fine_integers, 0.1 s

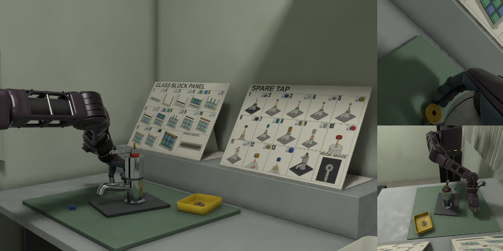R 614 81 829, 0 0 -100, 100 -2 0, 32, tips 13 17 105, 20 62 105, 5 62 105, -9 34 56, -18 33 50. Camera -186 -1143 1202, 67 74 -11, 74 -67 1
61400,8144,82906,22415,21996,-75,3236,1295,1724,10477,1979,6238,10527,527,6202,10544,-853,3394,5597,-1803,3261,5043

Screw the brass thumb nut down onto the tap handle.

61413,8163,82451,22416,21999,-58,2219,1295,2324,10477,1979,5738,10527,527,5702,10544,-859,3396,5600,-1778,3263,5054
